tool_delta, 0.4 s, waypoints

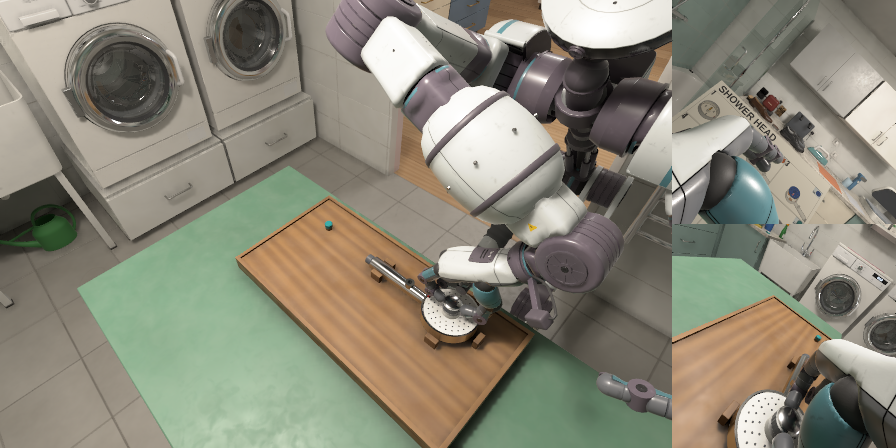R 179 622 397, -5 100 3, -78 -5 63, 15, tips 25 33 133, 26 82 136, 9 56 79. L 251 425 102, -94 19 27, 28 7 96, 119, tips 21 13 152, 30 -130 154, 6 -130 154. Camera 701, -3 71 70, 100 5 0

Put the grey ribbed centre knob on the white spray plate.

R499500500500500500505t500497500i500502500m500500500 L500500500t500500500
